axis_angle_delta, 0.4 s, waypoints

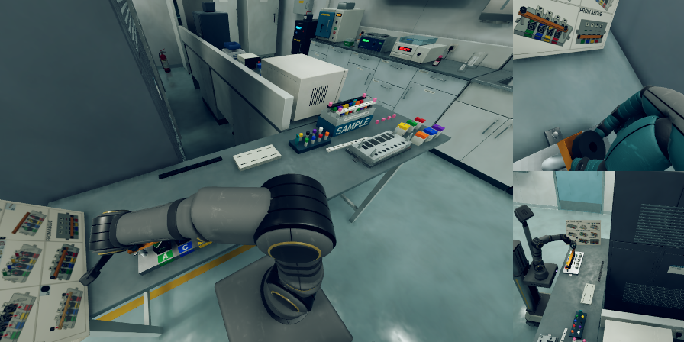R 332 346 103, 0 0 -100, 89 46 0, 12, tips 15 23 104, 12 57 105, 5 38 53. Base. Camera 12 122 585, 62 -31 -72, -45 -89 0

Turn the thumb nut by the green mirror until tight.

position: 0.0 0.2 0.2; rotation: 0.01 -0.01 -1.00 55.9; gripper: 0.0; thumb: 0.3 1.8 -0.6; index: 0.3 -2.0 -0.7; middle: 0.0 0.0 0.0
base: 0.0 0.0 0.0
